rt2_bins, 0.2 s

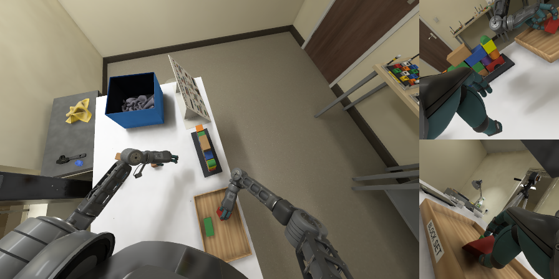R 144 -90 46, -66 11 -75, -74 13 66, 35, tips 15 21 125, 24 70 125, 6 71 126, -10 43 55. L 303 288 113, 0 -2 -100, -55 84 -1, 62, tips 15 -8 125, 24 -85 126, 7 -85 126, -10 -40 66. Base. Head 17 69. Camera 213 17 904, 35 11 -93, 30 -95 0

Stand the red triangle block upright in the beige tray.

0 134 127 130 128 128 128 127 128 122 128 128 135 128 128 135 128 128 128 129 121 111 127 129 127 102 92 128 128 128 128 128 128 128 128 128 128 128 128 128 128 128 128 128
